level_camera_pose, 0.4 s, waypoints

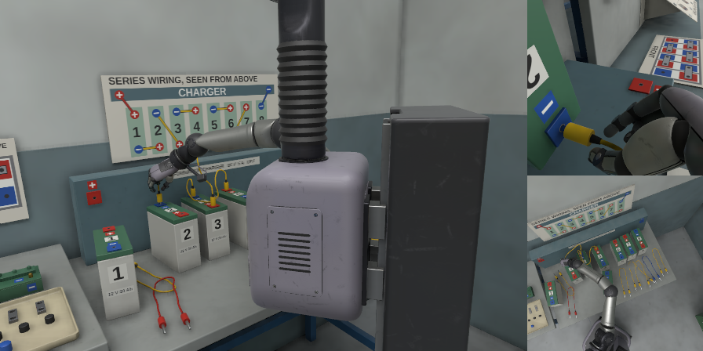R -338 285 1113, -34 75 57, -86 0 -51, 7, tips 13 26 104, 13 54 105, 5 36 62, -8 34 56. Base. Camera 503, -1 22 97, 100 4 0
R416571528466575557414500449007t500500500i500500500m500500500r500500500 B500500500

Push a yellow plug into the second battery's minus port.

R415572528469580551414499449000t500505500i501493500
